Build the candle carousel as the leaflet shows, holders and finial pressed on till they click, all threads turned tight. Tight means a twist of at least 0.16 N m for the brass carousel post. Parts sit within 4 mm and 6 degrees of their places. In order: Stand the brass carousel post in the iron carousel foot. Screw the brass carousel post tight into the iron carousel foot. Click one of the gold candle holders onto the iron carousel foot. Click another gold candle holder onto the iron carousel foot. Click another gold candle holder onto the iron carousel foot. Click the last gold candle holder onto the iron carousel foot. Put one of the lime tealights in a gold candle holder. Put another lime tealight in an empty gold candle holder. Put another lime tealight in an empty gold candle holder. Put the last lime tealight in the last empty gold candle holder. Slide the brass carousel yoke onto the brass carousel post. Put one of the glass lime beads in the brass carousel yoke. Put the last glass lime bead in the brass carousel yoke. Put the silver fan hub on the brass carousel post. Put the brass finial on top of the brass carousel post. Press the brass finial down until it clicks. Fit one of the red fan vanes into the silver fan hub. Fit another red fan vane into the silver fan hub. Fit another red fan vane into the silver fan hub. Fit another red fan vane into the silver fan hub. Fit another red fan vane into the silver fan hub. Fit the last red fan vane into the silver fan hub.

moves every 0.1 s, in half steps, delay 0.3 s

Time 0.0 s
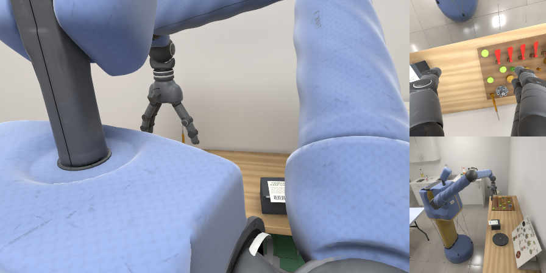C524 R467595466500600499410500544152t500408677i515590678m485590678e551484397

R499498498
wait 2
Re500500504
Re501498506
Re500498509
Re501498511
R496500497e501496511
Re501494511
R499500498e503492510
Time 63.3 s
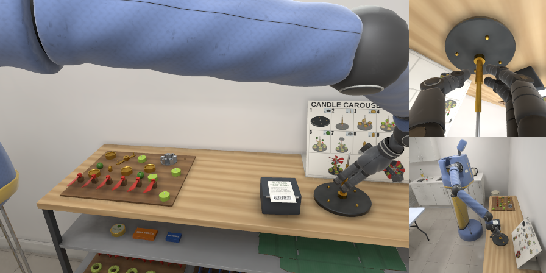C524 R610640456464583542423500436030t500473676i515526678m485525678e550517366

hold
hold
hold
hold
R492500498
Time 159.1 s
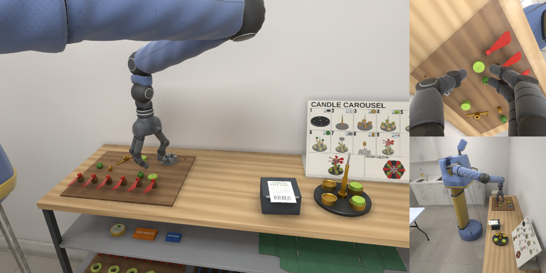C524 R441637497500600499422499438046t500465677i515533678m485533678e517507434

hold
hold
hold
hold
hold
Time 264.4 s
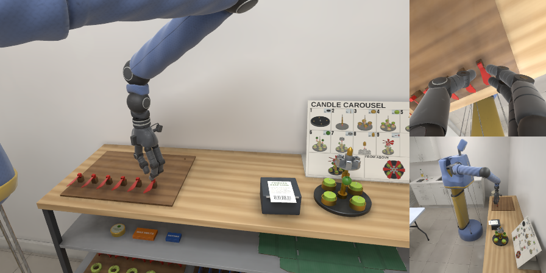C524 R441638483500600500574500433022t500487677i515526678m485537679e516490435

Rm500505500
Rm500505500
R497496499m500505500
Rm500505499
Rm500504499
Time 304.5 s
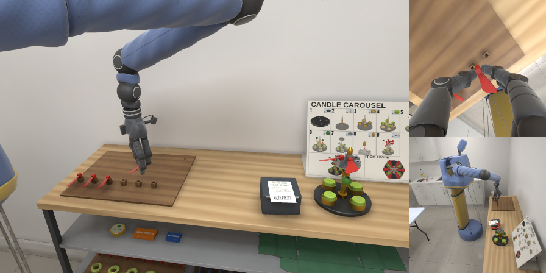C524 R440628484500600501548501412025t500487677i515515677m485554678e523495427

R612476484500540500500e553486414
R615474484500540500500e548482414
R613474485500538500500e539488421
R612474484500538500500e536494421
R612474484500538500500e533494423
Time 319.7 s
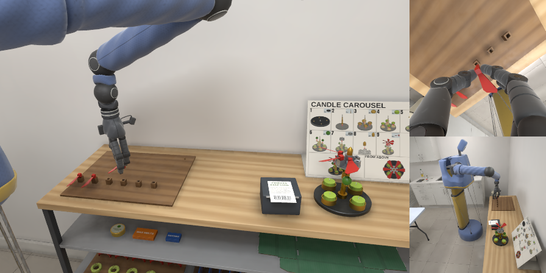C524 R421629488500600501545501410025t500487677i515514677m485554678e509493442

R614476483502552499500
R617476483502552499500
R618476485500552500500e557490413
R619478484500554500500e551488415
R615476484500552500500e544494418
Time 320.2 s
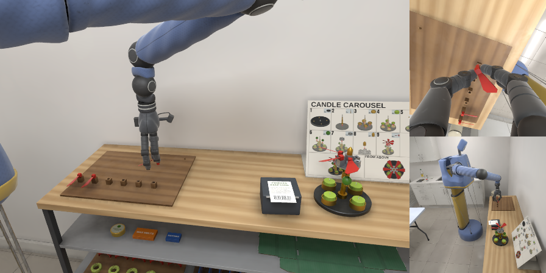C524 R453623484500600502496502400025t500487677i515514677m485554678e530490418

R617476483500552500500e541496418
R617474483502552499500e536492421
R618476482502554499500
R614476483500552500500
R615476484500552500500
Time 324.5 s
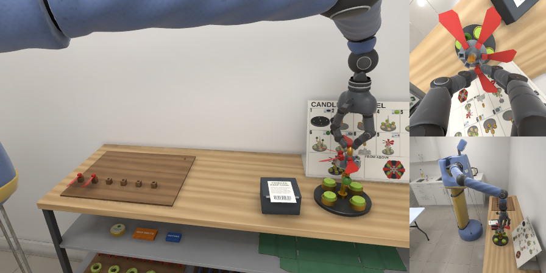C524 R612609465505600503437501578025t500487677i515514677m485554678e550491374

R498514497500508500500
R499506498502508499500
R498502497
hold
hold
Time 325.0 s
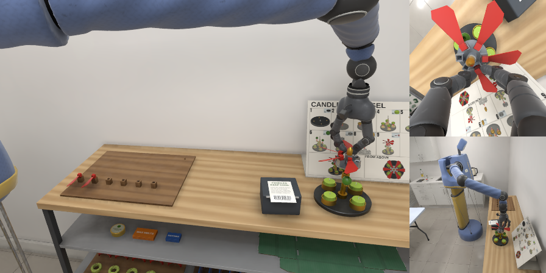C524 R613614465506600503442501581025t500487677i515514677m485554678e550493375

Rt500501500i500503500
Rt500501499
Rt500502499
Rt500502498i500503499
hold
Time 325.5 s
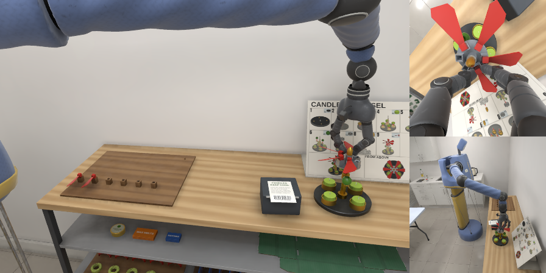C524 R613614465506600503442501581026t500488677i515517677m485554678e550493374

Ri500503499
Rt500500501i500503500
Ri500504500
Rt500499502i500505501
Rt500499501i500505501
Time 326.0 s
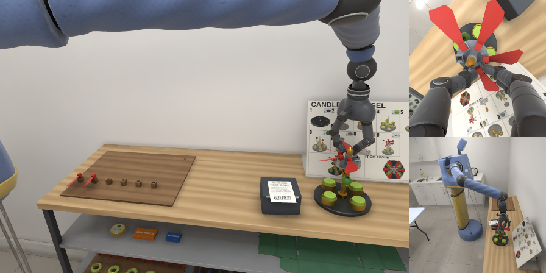C524 R613614465506600503442501581026t500489676i515521676m485554678e550493374

Rt500499500
Rt500499499
R496494497
R496480497t500499499
R493462499498498501500
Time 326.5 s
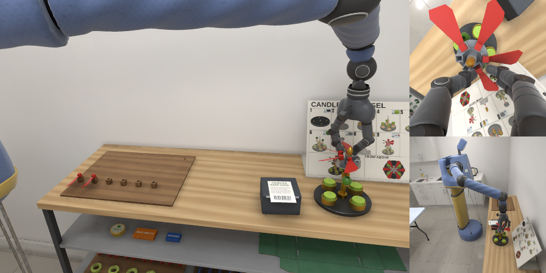C524 R613614465506600503442501581030t500488677i515526677m485554678e550493374

R479440500498494501500t500500501
R459430504499486498500t500501501i500500501
R424456508497470499500
R392488512496456500500e502486487
R380508514496452500500e501492490
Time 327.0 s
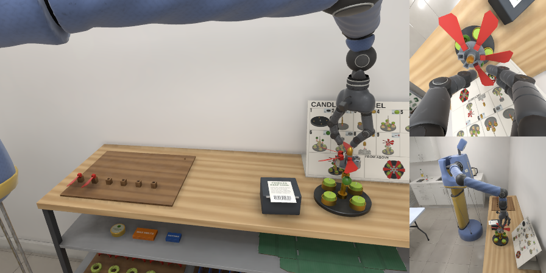C524 R609603465506600503438501578031t500487677i515527677m485554678e551488370

R379510517496450500500e500498500
R376512516497450502500e499500503
R376512516497450502500
R374512515497450502500
R373510518497450502500
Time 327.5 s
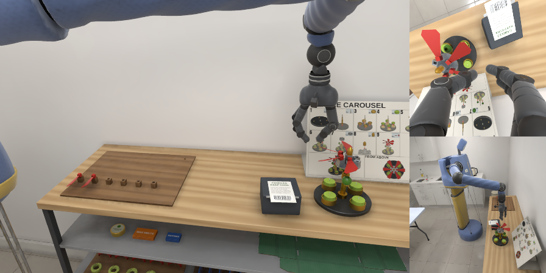C524 R578604469506600503410504544030t500488677i515526678m485554678e551484365

R376512516497450502500e495502528
R376512516497450502500e493498533
R376512516497450502500e493498536
R376512516497450502500e488502545
R381510516498450501500e486502549
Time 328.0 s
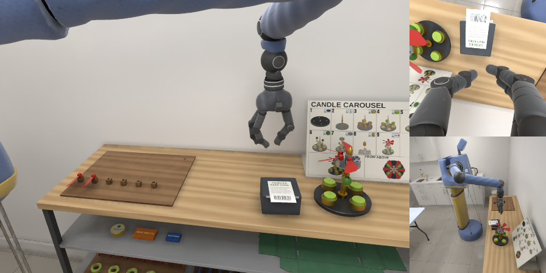C524 R545607473505600502400505497030t500488677i515526678m485554678e550483371

R376510516498450501500e486502549
R376510516497450502500e482500558
R378512515497452502500
R381510516498452501500
R380510514498450501500
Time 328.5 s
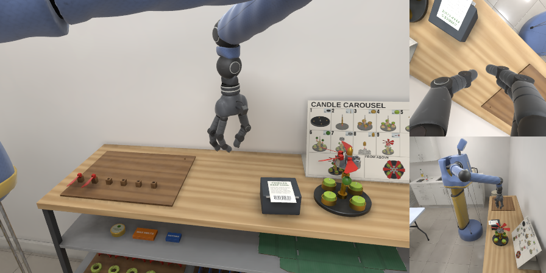C524 R512611478504600502413504451030t500488677i515526678m485554678e546482385

R375510514498450501500e469504572
R378510515498452501500e461502579
R379510517498452501500e460502577
R378512515497450502500e453510581
R378510515498450501500e449508581
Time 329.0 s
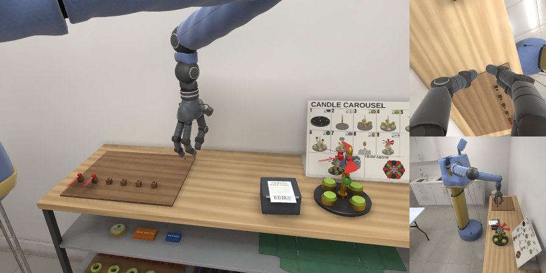C524 R479615482503600501445503417030t500488677i515526678m485554678e537483405

R380510514498452501500e447512577
R378510515498450501500e442512578
R376512516498450501500e436514579
R378510515498452501500e433512576
R378510515498452501500e426508577
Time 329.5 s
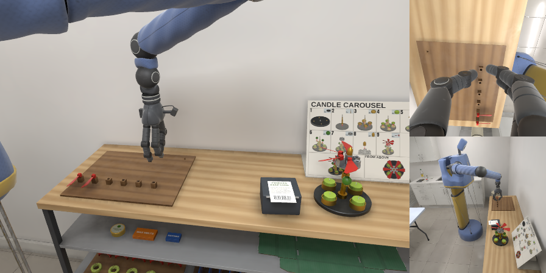C524 R446619486502600501490501401030t500488677i515526678m485554678e521484429

R378512515499450503500e422510573
R378512515501450502500e413510571
R379514512500450500500
R376506516500450500500
R379510517499452503500
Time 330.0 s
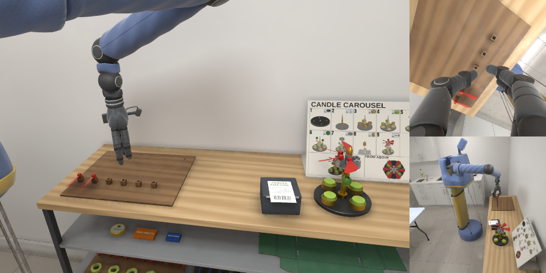C524 R413623490501600500536500407030t500488677i515526678m485554678e499487451

R384518514499454503500
R415536511501466502500e424524540
R446556505500478500500
R476552502501490502500
R494540497
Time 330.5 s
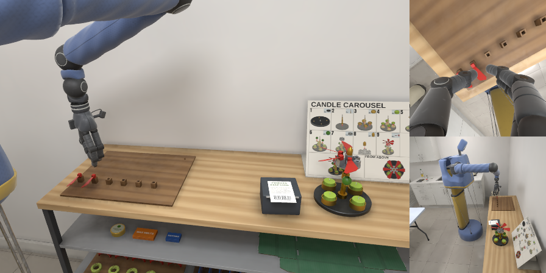C524 R383628494500600499572499430030t500488677i515526678m485554678e473490467

R499516498503500501500
R499504498
hold
hold
hold
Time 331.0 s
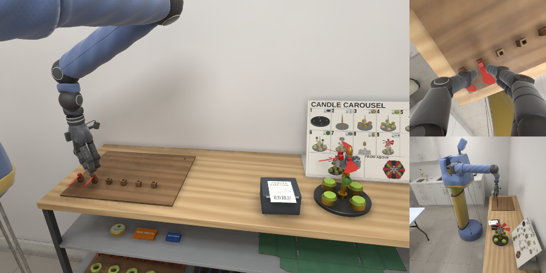C524 R380637495500600500575500434030t500488677i515526678m485554678e469496468

hold
hold
R499500498
hold
hold
hold
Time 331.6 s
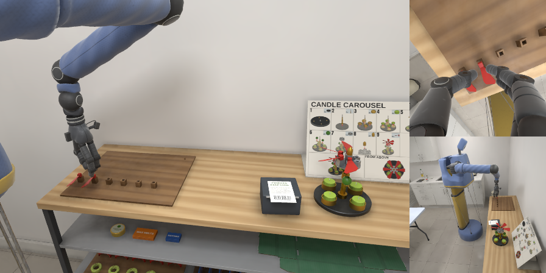C524 R380637495500600500575500434030t500488677i515526678m485554678e469497468

R498512501500502500500
R500526500
R502534499500502500500
R502534499
R502530495500502500500
R502520492
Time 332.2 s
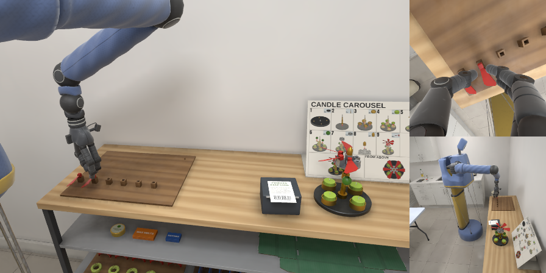C524 R380641495500600500574500433030t500488677i515526678m485554678e469500468

hold
R499500498
hold
Rt500501499
Ri500497501
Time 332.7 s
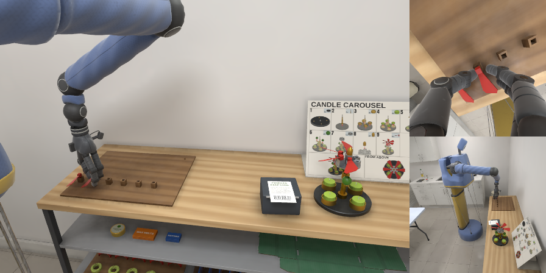C524 R381647494500600500573500432030t500488677i515526678m485554678e470504467

Ri500496500
Rt500501499i500495500
Ri500495499
Rt500501500i500495499
Rt500501501i500495499
Rt500502501i500495499
Ri500495499
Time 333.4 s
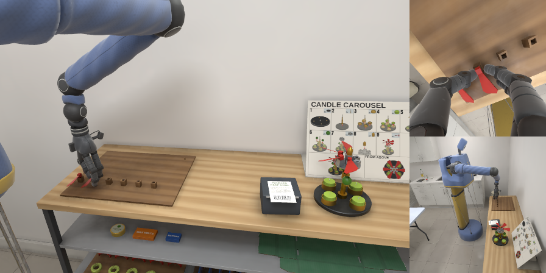C524 R381647494500600500573500432027t500488676i515521678m485554678e470504467

Ri500495499
Rt500502499i500495499
Rt500501498
Rt500500498
hold
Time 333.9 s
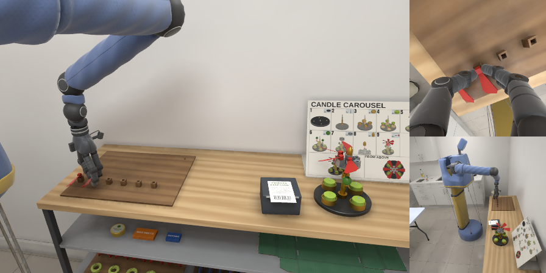C524 R381647494500600500573500432025t500488678i515516677m485554678e470504467

R497496499
R497482499t500502499
R499464498
R510438497500506500500
R529424498500516500500
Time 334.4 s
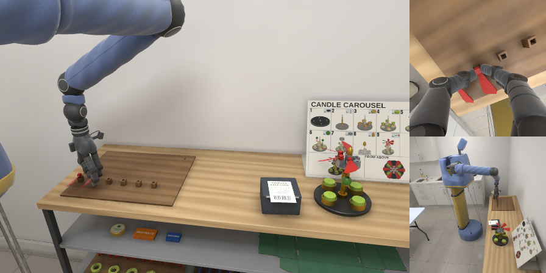C524 R381647494500600500573500432026t500486676i515514677m485554678e470503467

R568438494499536498500
R601460492499554498500
R618476490500560500500e600488440
R620480490500560500500
R620478490500562500500
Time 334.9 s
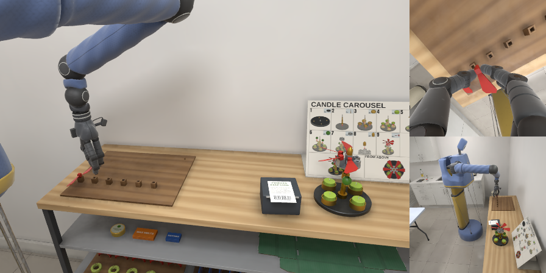C524 R392632493500600500558500419025t500487676i515514677m485554678e485494460

R616478491499562498500
R615480489499560498500e582492429
R616480491499560498500e579492424
R619478491500562500500
R616478491502560499500
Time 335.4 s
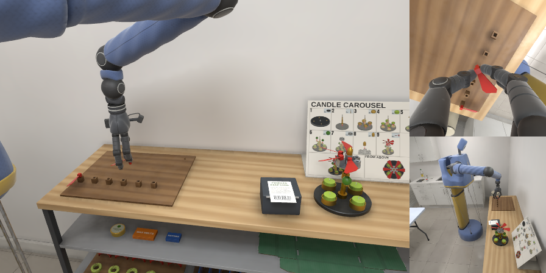C524 R426626491500600500504500400025t500487676i515514677m485554678e511491441

R618478490501560497500
R619478491499562498500
R616480491499560498500
R616478491501560497500e544484430
R619476491502562499500
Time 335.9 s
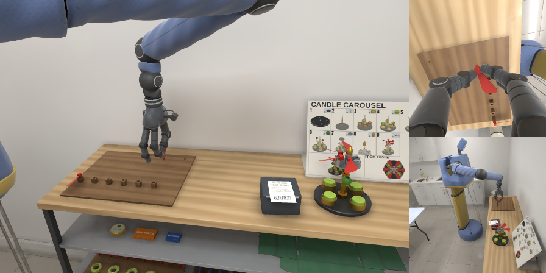C524 R459621489501600500447501415025t500487676i515514677m485554678e530490418

R617476492502562499500
R617480488501560497500e531498437
R616478491501560497500e525496445
R616478491502560499500e524500443
R616478491502560499500e521502447
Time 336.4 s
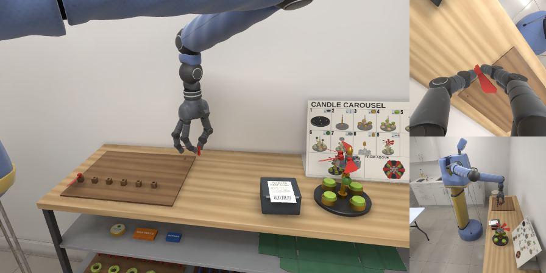C524 R493616487501600500409501459025t500487676i515514677m485554678e541488398

R619474491501562497500e517502456
R618476490501562497500e513500465
R616478491502562499500e506478478
R616478491502560499500e505480481
R616476491503560496500e504498486
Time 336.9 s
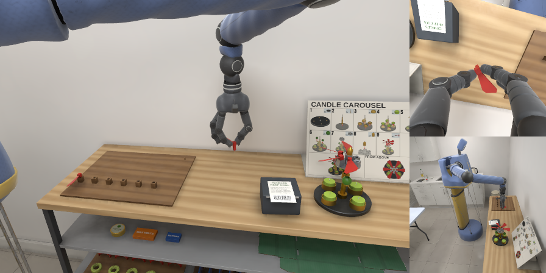C524 R526610485502600500401502516025t500487676i515514677m485554678e547487384

R616476491503560496500e503502489
R616478491501560497500
R617476488502562499500e498506505
R617476488503562496500e495494516
R615476484503562496500e494496522
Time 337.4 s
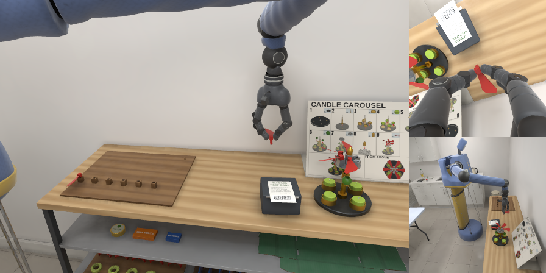C524 R559605483502600500427501568025t500487676i515514677m485554678e548484380

R612474475503564496500e495502516
R607478459503564496500
R601478439503564498500
R593482424502564499500
R581488419501560497500
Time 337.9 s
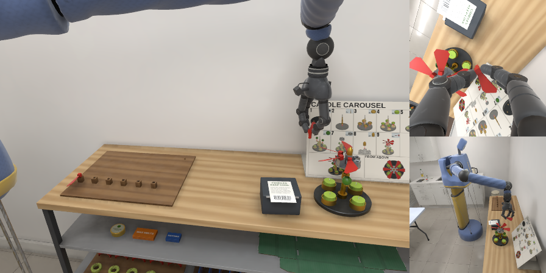C524 R592600478503600500479501598025t500487676i515514677m485554678e548483380

R567498424501554497500e509516475
R543520446501536497500e506524490
R518538474501516497500e498530508
R502540492499506498500
R497530499
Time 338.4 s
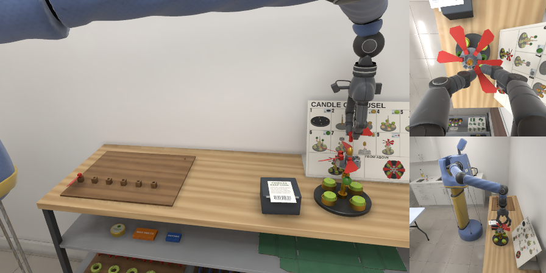C524 R616598458503600500534499594025t500487676i515514677m485554678e550487371

R496512500
hold
hold
hold
hold
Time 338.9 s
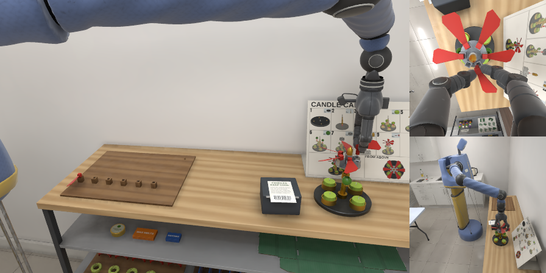C524 R617607457504600500539499592025t500487676i515514677m485554678e550490372

hold
R496496500
R493494499
hold
hold
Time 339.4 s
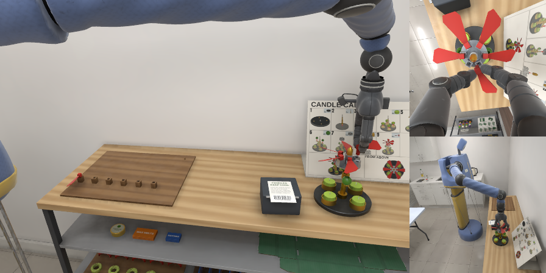C524 R617607457504600500538499592025t500487676i515514677m485554678e550490372

hold
hold
R498504501503498501500e497522511
R501510502505496502500
R500512500505498502500
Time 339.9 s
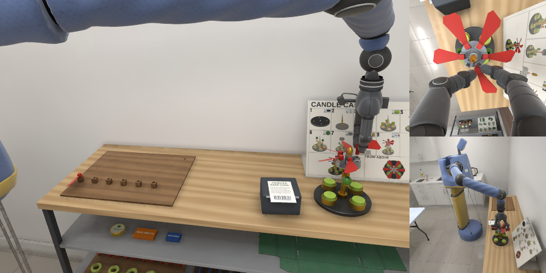C524 R617606457504600500538499592025t500487676i515514677m485554678e550490371

R498508501
R495514498
R496514500500502500500
R496514497500504500500
R496512497502504499500
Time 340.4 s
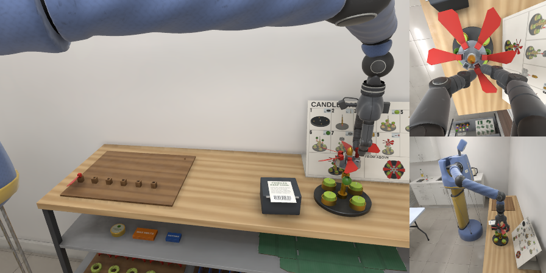C524 R618611457503600503537496593025t500487676i515514677m485554678e551494370

R497506495
R495498496500502500500
hold
R496496500
hold
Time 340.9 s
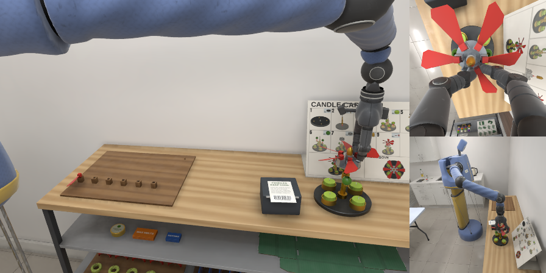C524 R618614457503600503540496592025t500487676i515514677m485554678e551496370

Rt500502501i500503500
Rt500504501
hold
Ri500503500
Rt500501499
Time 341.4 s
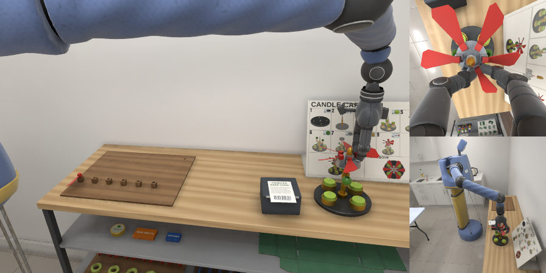C524 R618614457503600503540496592025t500488677i515517677m485554678e551496370

Rt500500498i500503499
Rt500498499
Rt500498499i500503500
Rt500497500i500504500
Rt500497501i500504501
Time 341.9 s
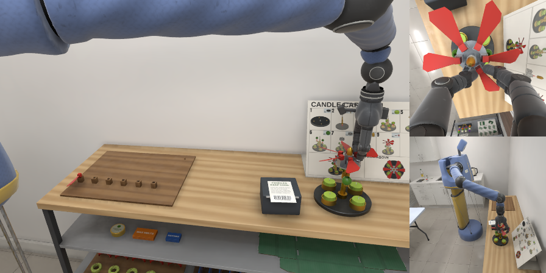C524 R618614457503600503540496592026t500489676i515521676m485554678e551496371

Rt500497502i500504501
Rt500500501i500502500
Rt500502501
R496494497t500504500
R496482497t500504500
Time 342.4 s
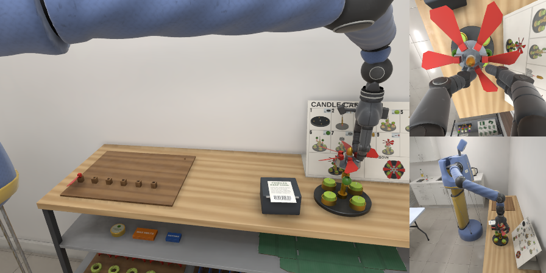C524 R618614457503600503540496592031t500486677i515526677m485554678e551496370

R495462498
R489434501500496500500t500499500
R479412503500492500500
R448414506499476498500t500498500i500501501e502458483
R415432511497460499500e501454481
